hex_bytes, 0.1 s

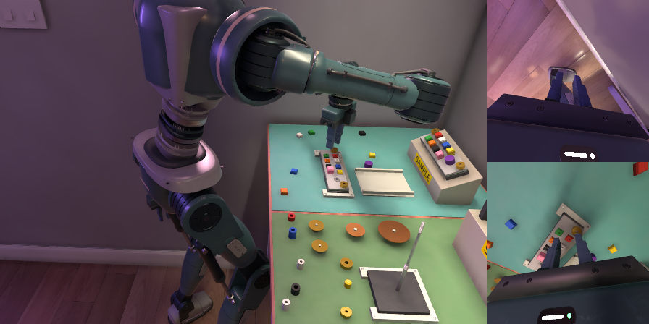R 272 585 946, 0 100 0, 68 1 74, 28. L -304 1051 1117, -1 100 -3, 84 3 55, 21. Base. Camera 1454, 1 57 82, 100 -1 0

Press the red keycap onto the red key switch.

8228508008017FE720BE7800800800800800800D00800800800
